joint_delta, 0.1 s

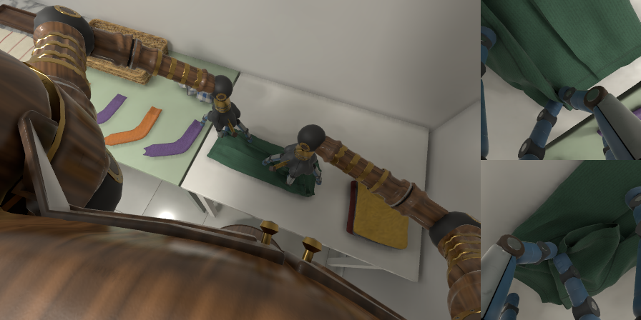R joints 45 47 -110 111 43 -90 73, 479 -47 45, 0 0 -100, 100 0 0, 0, tips 0 -20 176, 115 0 177, 0 -2 177, -116 0 177. L joints 52 80 -129 105 66 -56 64, 561 284 38, 0 0 -100, -100 -1 0, 0, tips 0 9 179, 116 0 177, 0 -9 181, -116 0 177. Torso joints 493. Base. Camera 92 24 915, 38 15 -91, 37 -93 0

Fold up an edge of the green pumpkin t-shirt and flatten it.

R498500497502492499505500t500519489i500500500m500472477r500500500 L501499496504495497500500t500474482i500500500m500538470r500500500 T501 B500500500
